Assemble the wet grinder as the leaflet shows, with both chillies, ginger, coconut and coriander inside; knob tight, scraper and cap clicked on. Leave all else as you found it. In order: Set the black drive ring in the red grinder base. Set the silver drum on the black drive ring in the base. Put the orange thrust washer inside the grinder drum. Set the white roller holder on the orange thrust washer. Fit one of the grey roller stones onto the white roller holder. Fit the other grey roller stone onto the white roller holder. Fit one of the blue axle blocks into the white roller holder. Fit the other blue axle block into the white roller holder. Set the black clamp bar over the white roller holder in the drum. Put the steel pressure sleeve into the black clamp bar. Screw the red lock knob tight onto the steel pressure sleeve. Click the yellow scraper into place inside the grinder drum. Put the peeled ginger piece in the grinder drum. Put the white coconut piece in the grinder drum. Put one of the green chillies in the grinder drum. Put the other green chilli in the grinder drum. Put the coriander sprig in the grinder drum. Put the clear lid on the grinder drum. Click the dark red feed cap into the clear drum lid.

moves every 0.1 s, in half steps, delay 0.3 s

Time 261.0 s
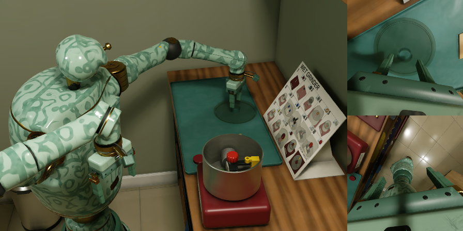C534 R450692451500600500439500421110e395638404 L557759645500600500446500416062e487683641

hold
hold
L498498500500500500472
hold
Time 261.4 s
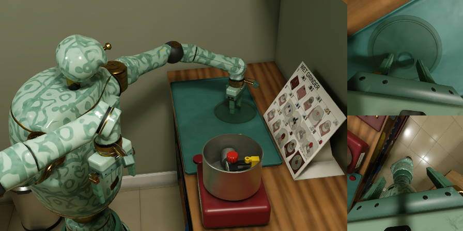C534 R450692451500600500439500421110e395638404 L557766645500600500446500416062e489686639

hold
hold
hold
hold
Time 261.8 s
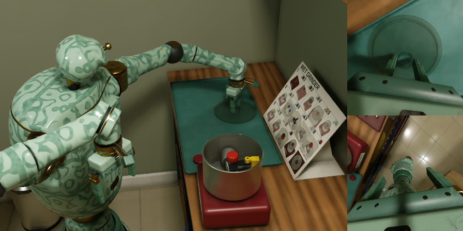C534 R450692451500600500439500421110e395638404 L557766645500600500446500416043e489686639

L498470494500502500500
L497440482500506500500
L492422448500512500500
L485420416500520500500
L484422396500526500500e488472510
